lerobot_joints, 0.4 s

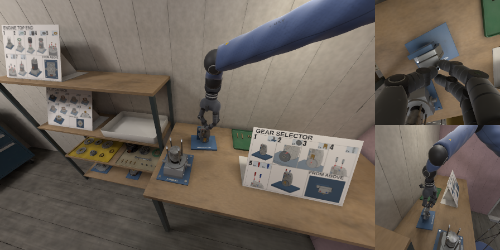R joints 125 10 -123 102 -57 28 -73, 728 63 997, 0 1 -100, -28 -96 -1, 0, tips 0 -11 176, 15 11 179, -15 5 176. Torso joints 624. Base. Camera 140 21 1452, 76 21 -62, 27 -96 0
{"j1.pos": 124.7, "j2.pos": 9.7, "j3.pos": -122.8, "j4.pos": 102.2, "j5.pos": -57.1, "j6.pos": 28.0, "j7.pos": -72.8, "grip.pos": 0, "thumb_x.pos": 0.0, "thumb_y.pos": -10.6, "thumb_z.pos": 175.7, "index_x.pos": 15.2, "index_y.pos": 10.6, "index_z.pos": 178.7, "middle_x.pos": -15.2, "middle_y.pos": 4.6, "middle_z.pos": 175.7, "t1.pos": 623.8, "forward.pos": 0.0, "left.pos": 0.0, "turn_left.pos": 0.0}

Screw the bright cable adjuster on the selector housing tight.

{"j1.pos": 120.5, "j2.pos": 11.3, "j3.pos": -117.0, "j4.pos": 100.4, "j5.pos": -64.1, "j6.pos": 25.9, "j7.pos": -28.4, "grip.pos": 0, "thumb_x.pos": 0.0, "thumb_y.pos": -4.2, "thumb_z.pos": 172.9, "index_x.pos": 15.2, "index_y.pos": 2.6, "index_z.pos": 175.7, "middle_x.pos": -15.2, "middle_y.pos": 3.6, "middle_z.pos": 175.3, "t1.pos": 623.6, "forward.pos": 0.0, "left.pos": -0.1, "turn_left.pos": 0.0}
